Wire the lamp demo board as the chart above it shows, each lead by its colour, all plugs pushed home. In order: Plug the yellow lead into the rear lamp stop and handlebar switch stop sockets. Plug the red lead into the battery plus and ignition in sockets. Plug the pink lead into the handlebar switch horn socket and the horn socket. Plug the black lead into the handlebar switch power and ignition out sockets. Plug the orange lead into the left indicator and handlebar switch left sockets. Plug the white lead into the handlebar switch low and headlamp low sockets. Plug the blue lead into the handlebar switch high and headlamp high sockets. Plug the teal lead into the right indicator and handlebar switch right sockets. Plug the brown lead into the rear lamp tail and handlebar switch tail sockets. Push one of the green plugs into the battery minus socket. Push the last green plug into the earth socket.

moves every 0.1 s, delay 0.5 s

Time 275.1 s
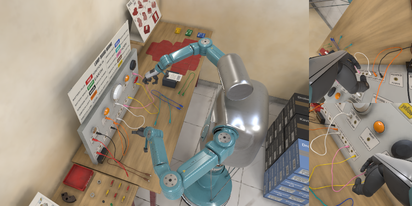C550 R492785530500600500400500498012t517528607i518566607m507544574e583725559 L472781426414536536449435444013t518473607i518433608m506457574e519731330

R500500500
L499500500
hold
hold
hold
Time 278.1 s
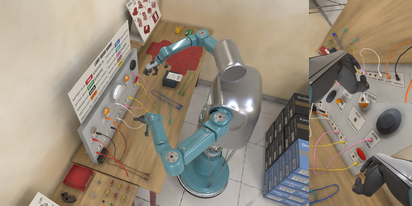C550 R492793558500600500400500495009t517530606i518564607m506544573e582728586 L472781452415539536447436445013t518473607i518433608m506457574e520731357

R501534498500496500500
R500534498500496500500
R500534498500496500500
R500532499500497500500
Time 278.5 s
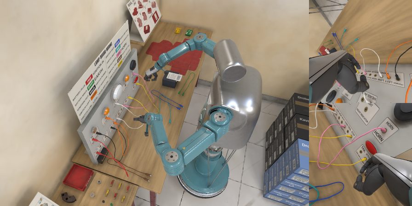C550 R492808557500600500401500489004t518534605i518561606m506543573e580735585 L472781452415539536447436445013t518473607i518433608m506457574e520731357

R500529499500498501500
R500524499
R500518500
R500512500
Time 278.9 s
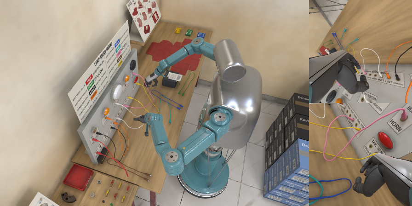C550 R492823556500600500402500482008t518531606i518563607m506543574e577742581 L472781452415539536447436445013t518473607i518433608m506457574e520731357

R500507500
R500503500
Ri500501501
hold
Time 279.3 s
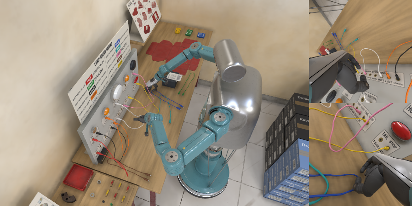C550 R492833556500600500402500481008t518530606i518563608m506543574e575748578 L472781452415539536447436445013t518473607i518433608m506457574e520731357

Rt500503500i500498501
Rt500505501i500496501
hold
Ri501496500
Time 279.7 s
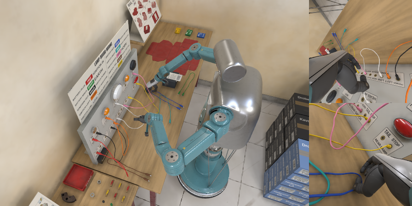C550 R492834556499600500402499481008t518530606i518563607m506543574e575749578 L472781452415538536447435445013t518473607i518433608m506457574e520731357

Rt500502500i501495500
Rt500502500
Rt500502500i500496501
Rt500502500i500496501
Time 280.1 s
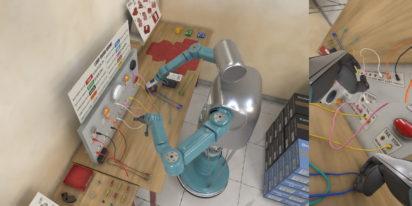C550 R492834556499600500402499481003t518534607i518560608m506543574e575749578 L472781452415539536447436445013t518473607i518433608m506457574e520731357

Rt500503500i500496500
Ri500495500
Rt500504500
Rt500504500i501496500
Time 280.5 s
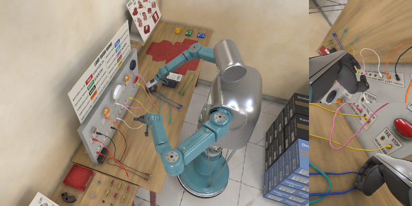C550 R492834556499600499402499481000t518536606i519555607m506543574e575749578 L472781452415539536447436445013t518473607i518433608m506457574e520731357

Rt500505500i501496499
Rt500501499i500499499
Rt500504498i500496498m500500499
Rt501506496i501494496m500500497
